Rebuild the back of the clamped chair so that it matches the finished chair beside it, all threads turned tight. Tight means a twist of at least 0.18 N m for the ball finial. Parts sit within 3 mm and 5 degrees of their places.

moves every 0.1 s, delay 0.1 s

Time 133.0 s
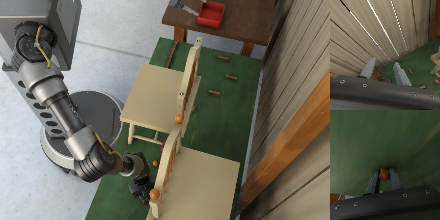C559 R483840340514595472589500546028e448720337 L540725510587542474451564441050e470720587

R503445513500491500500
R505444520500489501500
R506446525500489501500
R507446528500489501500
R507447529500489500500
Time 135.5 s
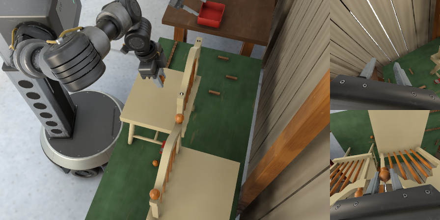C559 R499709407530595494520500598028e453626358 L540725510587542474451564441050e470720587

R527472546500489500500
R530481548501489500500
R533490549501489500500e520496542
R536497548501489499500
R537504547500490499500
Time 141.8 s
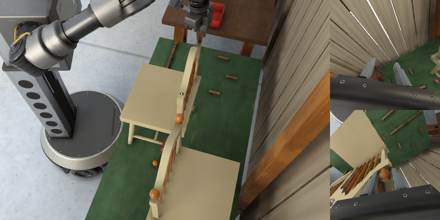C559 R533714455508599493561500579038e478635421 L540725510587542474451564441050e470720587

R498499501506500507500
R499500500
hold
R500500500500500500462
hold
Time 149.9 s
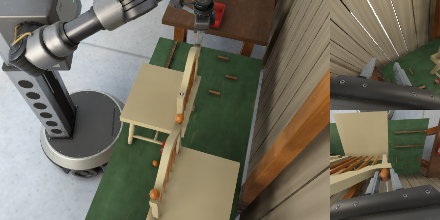C559 R533714456500600501520499598028e480638420 L540725510587542474451564441050e470720587

R499501499499558501500e499499503
R499501500499558501500e499499503
R499501500499558501500e500501503
R499501500499557501500e500501504
R499501499500558501500e501501502
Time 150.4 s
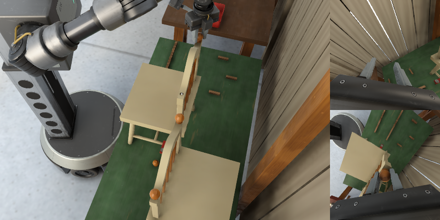C559 R533714456500600500593499537028e480638420 L540725510587542474451564441050e470720587

R499501499500557501500e500501501
R499501500500557501500e500501501
R499501500500558501500e501502502
R500501500500557501500e501502501
R500501500500558501500e500502500
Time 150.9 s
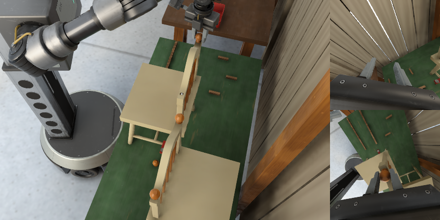C559 R533714456500600500582500442028e480638420 L540725510587542474451564441050e470720587

R500501500500557501500e499500500
R499501500500554500510
R499501500500536500500
R500501499501516500500
hold
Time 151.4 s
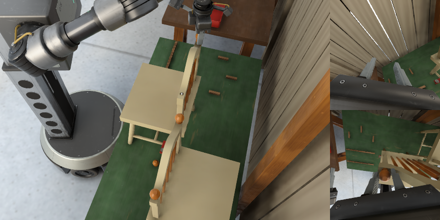C559 R532714456500600500506500400038e481639420 L540725510587542474451564441050e470720587

R500500500500496500500
R500500501500476500500
R500499501500455500500e493488504
R500499500500443500500
R499499499500439500500
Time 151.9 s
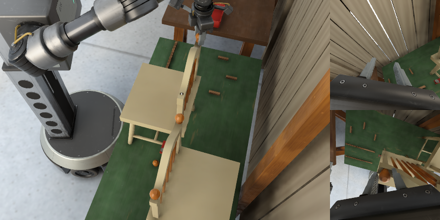C559 R533715456500600500532500405038e480638420 L540725510587542474451564441050e470720587

R499499499500440500500e497495501
R500499500500439500500
R500500500500441500500e500500500
R500500500500440500500e500500499
R500500500501440500500e501501499
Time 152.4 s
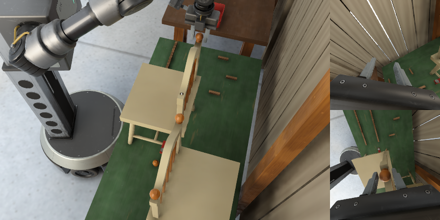C559 R533714456500600500598500480038e478634421 L540725510587542474451564441050e470720587

R500500500500439500500e500500500
R500500500500440500500e500501501
R500499500500440500500e500500500
R500500500500440500500e500501499
R500500500500439500500
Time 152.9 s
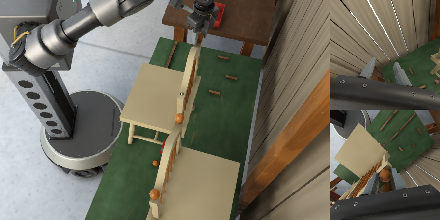C559 R533714456499600500567500574038e478635421 L540725510587542474451564441050e470720587

R499500500500440500500e499499499
R499499500500439500500e500501498
R500500500501439500500e501502497
R500500499500440500500e500500499
R500500499500440500500e500499500
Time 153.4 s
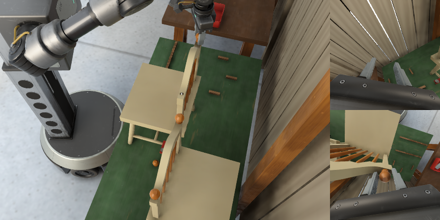C559 R533714456500600500469500595038e478635421 L540725510587542474451564441050e470720587

R500500500500440500500e499499500
R500500500501440500500e500500500
R500499500501440500500e500501499
R500499500500439500500e500500500
R500500500500440500500e499499501
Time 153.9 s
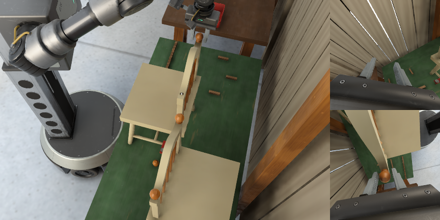C559 R533714456500600500402499522038e478634421 L540725510587542474451564441050e470720587

R500500500500439500500e499498501
R500500500500440500500
R500500500500440500500
R499500500500444500500
R499500500500463500500
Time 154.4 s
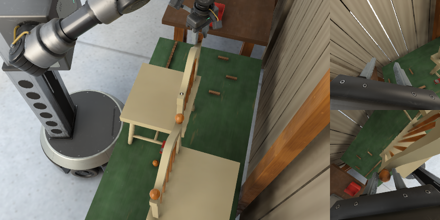C559 R533714456500600500432500427038e476632422 L540725510587542474451564441050e470720587

R500499500501484500500
hold
R500500499500500500462
hold
hold
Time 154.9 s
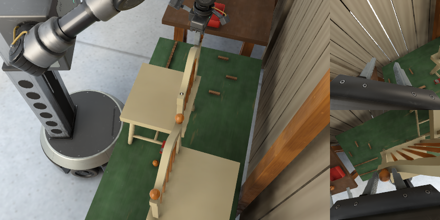C559 R533714456499600500460500408038e475630423 L540725510587542474451564441050e470720587

hold
hold
hold
hold
hold
R500500500500523500500
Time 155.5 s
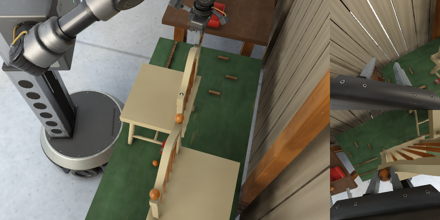C559 R533714456500600500459500409028e475630423 L540725510587542474451564441050e470720587

R500500500500546500500
R500500500500560500500
R500500500500560500500
R500501500500560500500
R500501500500560500500
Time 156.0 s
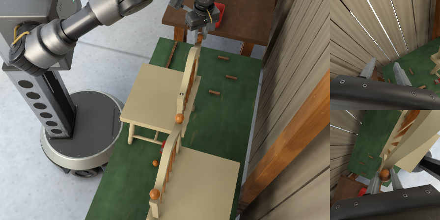C559 R533714456499600500406500466028e477634421 L540725510587542474451564441050e470720587

R500501500500560500500
R500501500499560500500e503507500
R500501500499561500500
R499501500499560500500e500501500
R500501499500560500500e500499498
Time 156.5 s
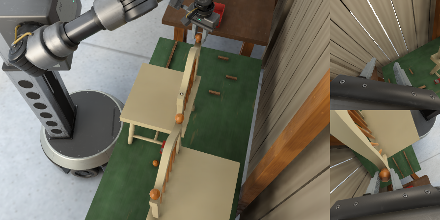C559 R533714456499600500423499564028e480639421 L540725510587542474451564441050e470720587

R500501499500560500500e499498499
R500501499499560500500e499499500
R500501500499560500500e500500501
R500501500499560500500e499499501
R500501499499560500500e500501502
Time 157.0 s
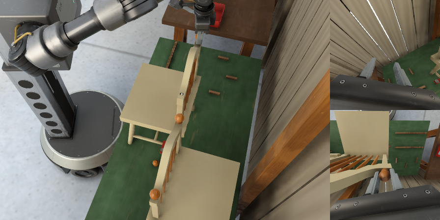C559 R533714456500600501516499599028e480638420 L540725510587542474451564441050e470720587

R499501499499560500500e500501502
R499501499499560501500e500501502
R499501500499561501500e500500503
R499501500499561501500e500500503
R499501500499560501500e499500504
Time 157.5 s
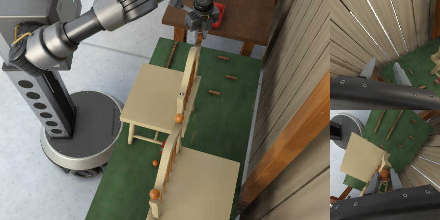C559 R533715456500600501593499536028e480638419 L540725510587542474451564441050e470720587

R499501499500560501500e500501502
R499501500500560501500e500501502
R500501500500561501500e501503501
R500501500500560501500e500501502
R499501500500560501500e500501501
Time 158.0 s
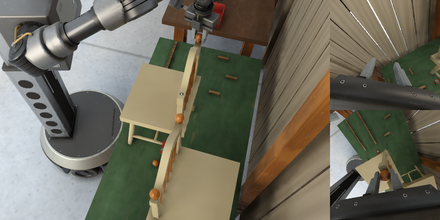C559 R533715456500600500578500438028e480638420 L540725510587542474451564441050e470720587

R499501500500560501500e501503499
R500501500501556500510e502502498
R500501500501537500500
R500501500501516500500
hold
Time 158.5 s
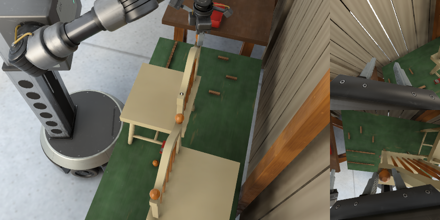C559 R533715456500600500505500400038e480639420 L540725510587542474451564441050e470720587

R500500500500496500500
R500500500500476500500
R499499500500455500500
R499499500500443500500e492486504
R500498500500440500500e493489504
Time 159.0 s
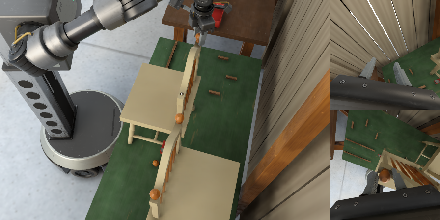C559 R533715456500600500543500410038e480638420 L540725510587542474451564441050e470720587

R500499499500440500500
R500499500500439500500e499499500
R500500500500439500500e501502499
R500500500500440500500
R500500499500439500500e499499499
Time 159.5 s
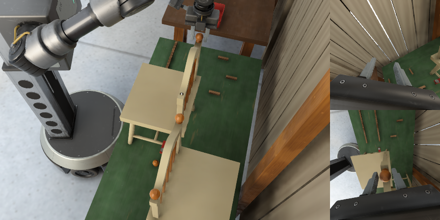C559 R533715456500600500600500491038e478635421 L540725510587542474451564441050e470720587

R499499500500440500500e500501499
R500500500501439500500
R500501500500439500500e500500500
R500500500500440500500e500501500
R500499500500439500500e500501500
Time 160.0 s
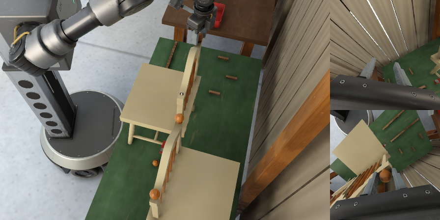C559 R533715456499600500558500582038e478634421 L540725510587542474451564441050e470720587

R500500500500439500500e499500499
R500500500500439500500e499500499
R500500500500440500500e499500499
R500499500500440500500e500500499
R500499500501440500500e500500499
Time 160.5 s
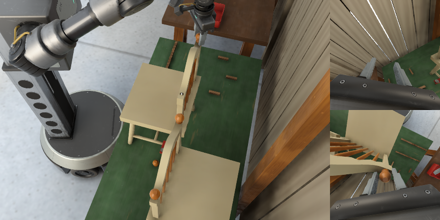C559 R533715456500600500458500591038e478635421 L540725510587542474451564441050e470720587

R500500500501440500500e500500499
R499501499500440500500e500500499
R499500500500440500500e500499500
R500500500500440500500e500500500
R500499500500440500500e500501500
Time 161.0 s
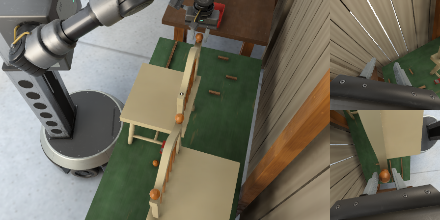C559 R533715456499600500401499511038e478634421 L540725510587542474451564441050e470720587

R500499500500439500500
R500500500500439500500
R500500500500439500500
R499500500501444500500
R500499500501464500500
